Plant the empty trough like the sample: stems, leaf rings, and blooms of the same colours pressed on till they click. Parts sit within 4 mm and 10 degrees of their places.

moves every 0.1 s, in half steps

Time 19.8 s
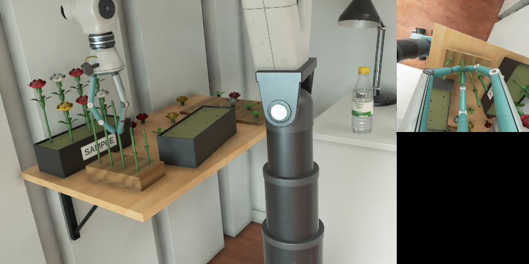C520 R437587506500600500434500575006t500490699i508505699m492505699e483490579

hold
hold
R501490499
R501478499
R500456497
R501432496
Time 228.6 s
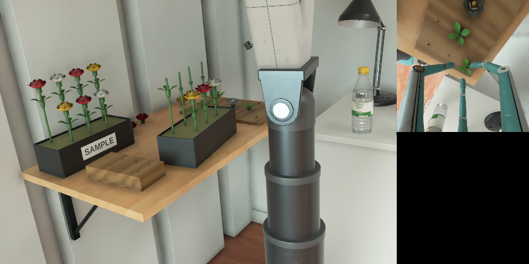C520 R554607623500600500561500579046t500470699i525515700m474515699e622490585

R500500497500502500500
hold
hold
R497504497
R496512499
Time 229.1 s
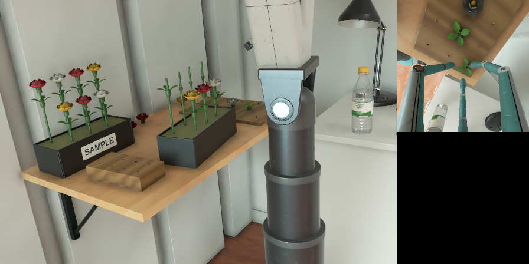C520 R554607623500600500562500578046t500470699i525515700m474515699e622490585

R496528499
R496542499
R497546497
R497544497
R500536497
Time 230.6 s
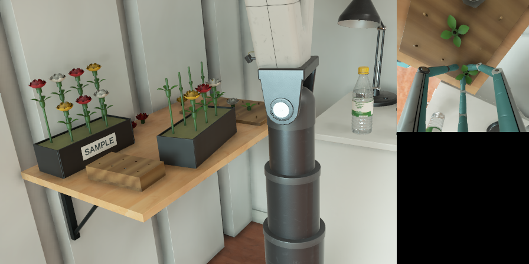C520 R554618624500600500562500578021t500482699i513507700m485509699e617492590

Rt500504500i495498500m504497500
Rt500504500i499500500m504497500
Rt500504500m499500500
Rt500504500
Rt500504500m499501499
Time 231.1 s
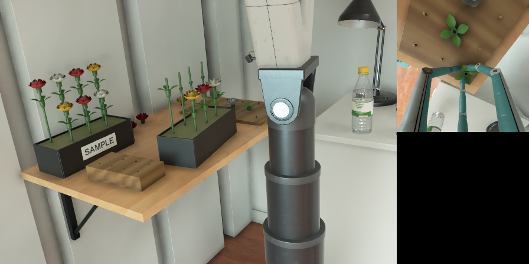C520 R554618625500600500562500578015t500488699i511506700m485508700e617492589

Rt500504501
Rt500504500
Rt500505500m500501500
Rt500501499i498499499m501500500
Rt500503499i494497498m504498499
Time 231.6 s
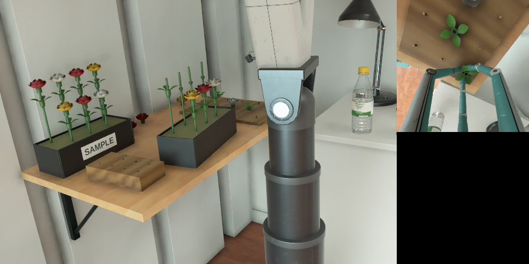C520 R554618625500600500562500578011t500495699i511506700m485509699e617492589

hold
Rm504498499
R498494496e503508500
R498482496
R497464494500502500500
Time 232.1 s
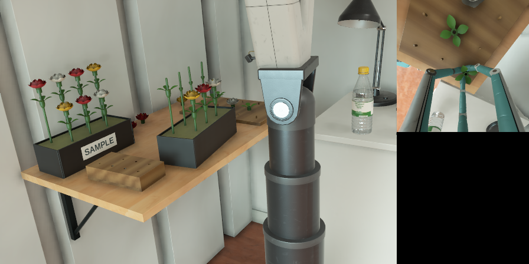C520 R554618625500600500562500578008t500496699i510505699m486508699e618492589

R494442492500508500500
R483422481499516499500
R462406461499528499500
R441398438498538496500e510496493
R426400421498546496500e499502501
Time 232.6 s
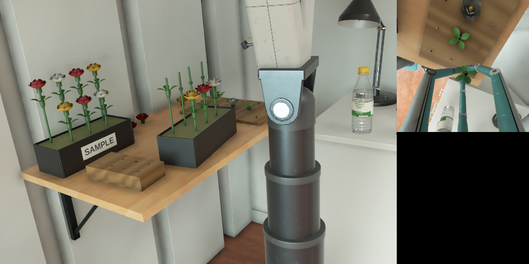C520 R550604620500600499571500570008t500496699i510505699m486508699e621490586

R416404411498550496500e485506513
R412410407498552496500m504499499e471506525
R409416404498552496500e455506535
R406420401500550494500e443508545
R405422400498550493500e432510551
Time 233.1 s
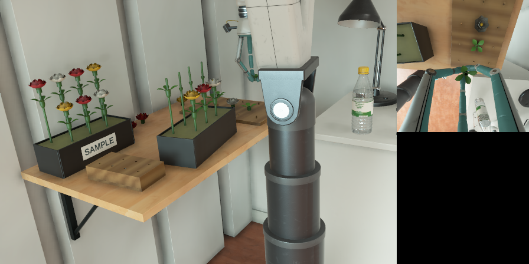C520 R533587603503600498590498543008t500496699i510505699m486508699e616491591

R403424399500550494500
R403428399500552494500
R403430396500552494500
R403432396500552494500
R402434395500552494500
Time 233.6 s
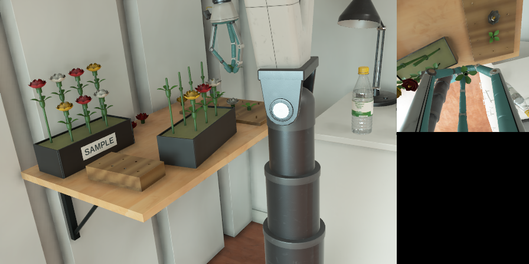C520 R514573584506600497599494510008t500496699i510505699m486508699e596493603

R402436395500552494500
R402440392500552494500
R402442392500552494500e341488533
R400446390503552494500e336482517
R400452390503550494500e336476509
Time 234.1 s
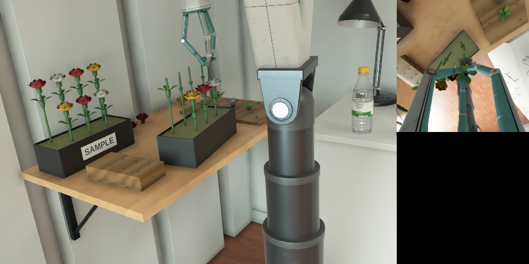C520 R494561564508600495597491476008t500496699i510505699m486508699e564492611

R403462396503548494500
R416476408503542494500
R438494429501532496500
R462506453501522499500
R483508475
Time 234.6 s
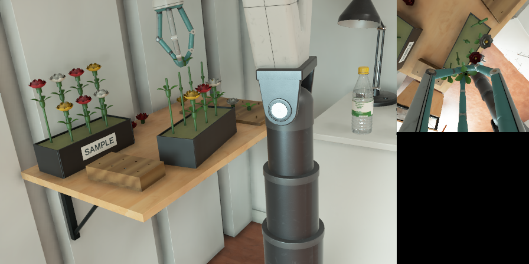C520 R479558548511599495587488452008t500496699i510505699m486508699e537490610

R494504489499506501500
hold
hold
hold
R499500501499500499500
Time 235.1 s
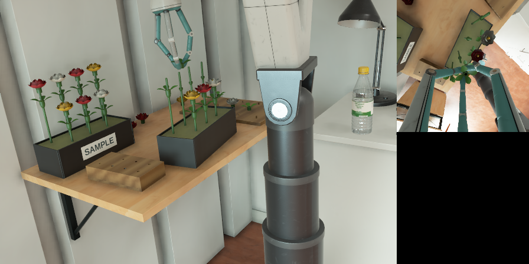C520 R478558547510599494586488450008t500496699i510505699m486508699e536490610

R496502504498502496500
R492504514496502493500
R488506519494502492500
R488506521493502490500
R489508520493502490500
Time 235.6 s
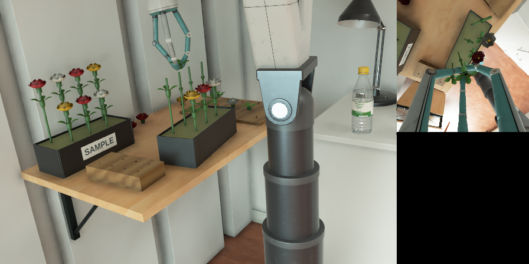C520 R476560549514599490584483449008t500496699i510505699m486508699e536491610

R492508514m505500499
R495510509494500494500
R497512503
R499514501m504499499
R500512500
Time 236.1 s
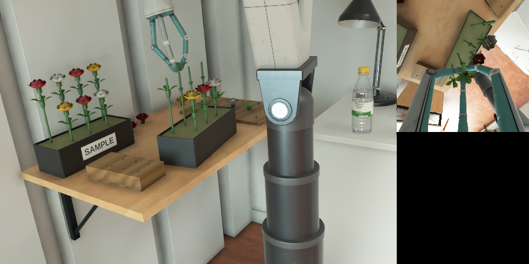C520 R475562552518597487583478450008t500496699i510505699m486508699e536493610

R500510497m504498499
R501506496i495499499
hold
hold
hold
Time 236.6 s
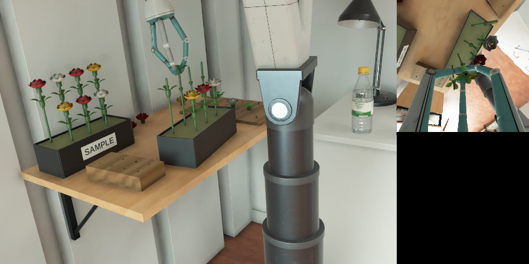C520 R475564552518597487583478450008t500496699i510505700m486508699e536494610

R500504497501502499500
R500510497
R500522497
R501532496
R501540496
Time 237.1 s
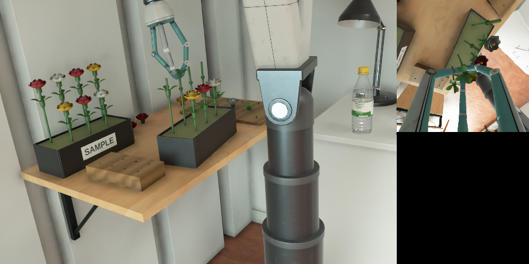C520 R475567552519597487583477449008t500496699i510505700m486508699e536495609

R501542496501500499500
R500536497
R500528497i496499499m503499500
Ri499500500m501500500
R503506497t500499500i501500500m499500500
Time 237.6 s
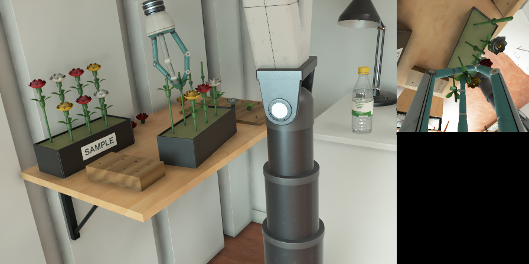C520 R475573552519597487583477449009t500496699i510505700m486508700e535498609

Rt500498500i501501500m499501500
Rt500497500i502501500m498501500
Rt500497500i502502500m498502500
Rt500493500i505503500m495503500
Rt500485501i509505500m491505500
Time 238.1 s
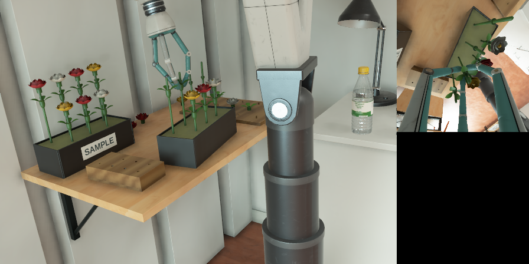C520 R475574552519597487583477449020t500489699i514508700m481511700e535498609

Rt500481501i512507500m487508500
Rt500485501m490506500
Rm496503500
Rt500498500m501499500
Rm503498500
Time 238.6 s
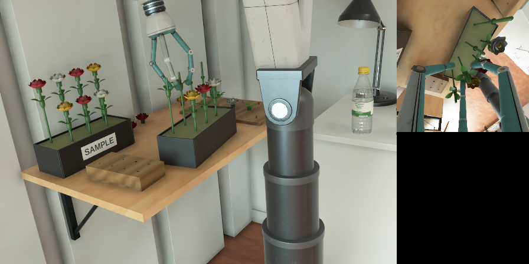C520 R475574552519597487583477449048t500471700i525514700m471517700e535498609

R500498497503502503500m504498500
R500496497504502507500
R500494494509500514500
R500492494512500520500
R501492493516500524500
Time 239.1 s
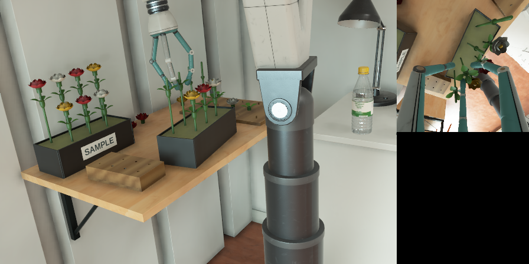C520 R475573552512599492584485447045t500471700i525514700m475515700e537497610

R500492494517500525500
R500494494515500522500
R498494496510500515500
R500494497
R500492497
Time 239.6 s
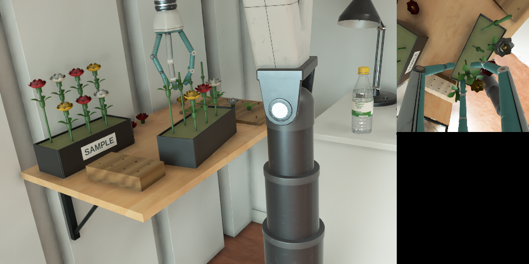C520 R474573552501600500585499447045t500471700i525514700m475515700e540496610

R501492496501500501500
R501492496
hold
hold
hold
R500484497e507486501
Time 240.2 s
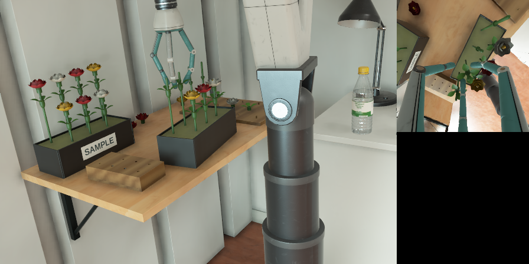C520 R474572552500600500585500447045t500471700i525514700m475515700e540495610

R501470499
R503444500501508501500
R510424507501518501500
R527410529501530501500
R549410556503540500500
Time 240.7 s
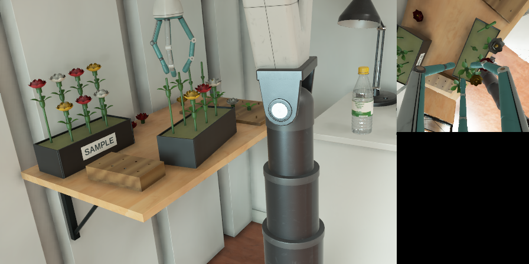C520 R475562554500600501581501441045t500471700i525514700m475515700e542491611

R572430583503548500500
R587454600503552500500
R594482610501554501500
R596502614503556500500
R596520614503556500500
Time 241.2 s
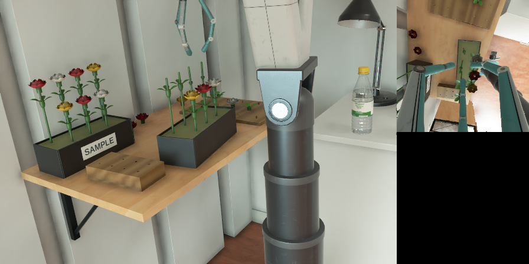C520 R490553573499600502556502417045t500471700i525514700m475515700e570490610

R594530613503556500500
R593542611504554501500
R591548610504554501500
R590558606503554503500
R588564604503554503500
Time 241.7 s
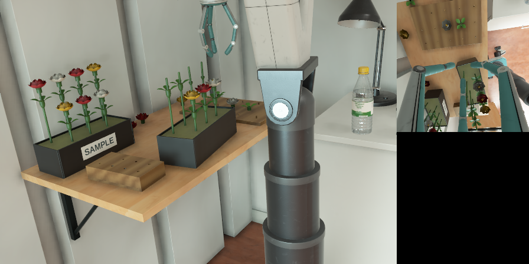C520 R508562595499600503522503403045t500471700i525514700m475515700e596492602

R587574600503556503500
R584582597503556503500
R578590592503556503500
R574598588503554503500
R568608579503554503500
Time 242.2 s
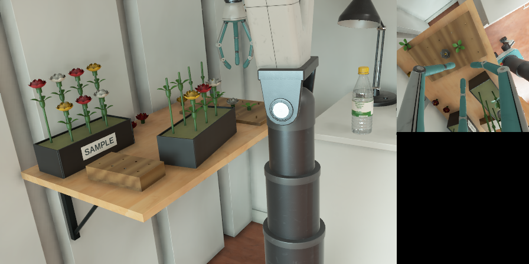C520 R524578614499600504485504401045t500471700i525514700m475515700e611491594

R559616571504554504500
R549622556504552504500
R536620540504548504500
R523600525503540503500
R513572512501528501500
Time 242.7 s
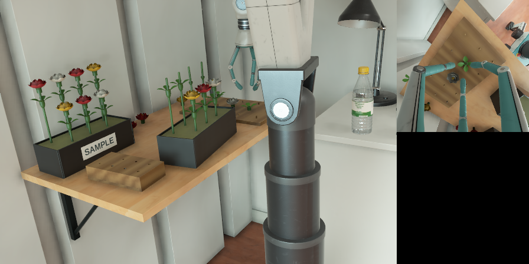C520 R533599625498600506455505411045t500471700i525514700m475515700e611491594

R506542503501518501500
hold
hold
hold
hold
hold
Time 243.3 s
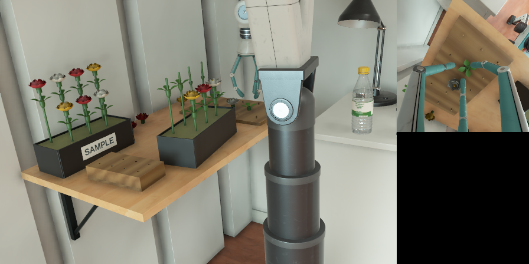C520 R534607626498600507446505416045t500471700i525514700m475515700e609491595

hold
R499502499499500499500
R497512500496498499500
R497528503491498497500
R496542502489498497500
R499546501489500497500
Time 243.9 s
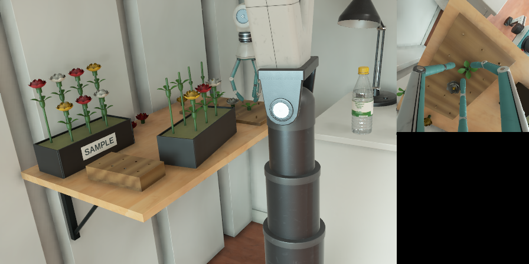C520 R533612627500600502447502415045t500471700i525514700m475515700e606492597

R499544499493500499500
R500534497
R500526497t500504500i497498500m503498500
R500514494t500506500i495497500m505497500
Rt500506500i495497500
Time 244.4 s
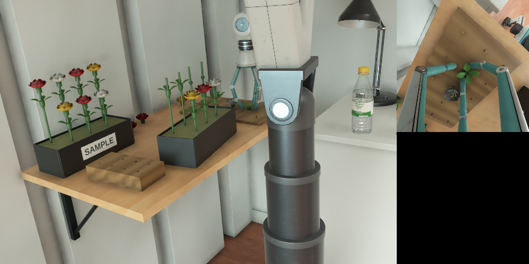C520 R533618627500600500447500415037t500476700i522512700m478513700e602494600

R498500493t500506500i495497500m505497500
R497498492t500506500i495497500m505497500
R497498492t500506500i495497500
R497498492t500506500i495497500m505497500
Rt500506500i495497500m505497500
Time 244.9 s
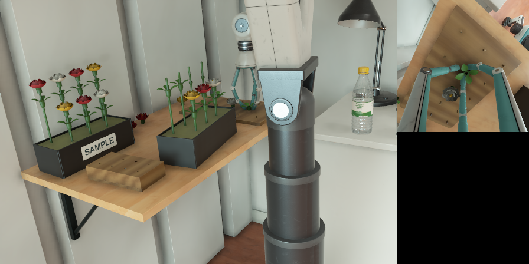C520 R532618626500600500447500415019t500485700i514508700m485509700e601494600

R498496493t500506500i495497500
Rt500506500i494497500m505497500
R500496494t500506500i499500500m501499500
Rt500506499i499501499
Rt500501500i496499499m503499499
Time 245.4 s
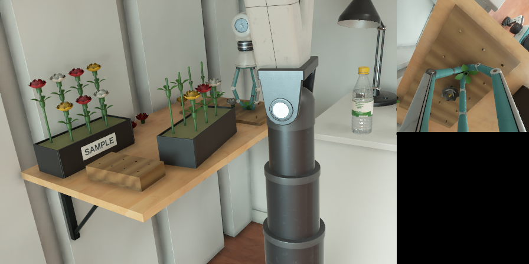C520 R532618625500600500447500415010t500495699i512506700m487507700e601494600

Rt500502499i492496498m507496498
Ri492496498
Rt500502499m507497498
hold
R500496497
R500484497
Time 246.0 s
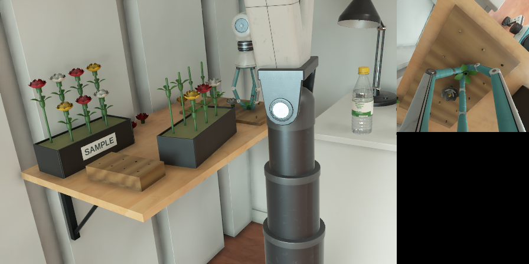C520 R532618625500600500447500415007t500495699i511505700m488505700e601494600

R500470497500498500500
R500444494500490500500
R497420492499480499500
R490402479499468499500
R481392471497458497500
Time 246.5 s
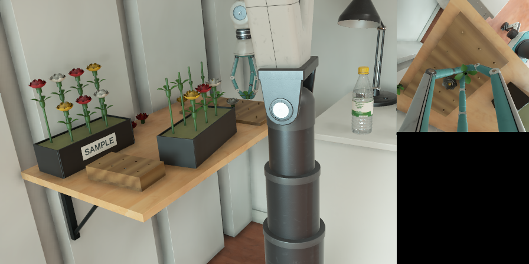C520 R531606624500600499457500410007t500495699i511504700m488505700e605492598

R472392457497450497500
R465394447497446497500e510500496
R459400439497444497500e500504500
R455406432497444497500
R450412427494446497500
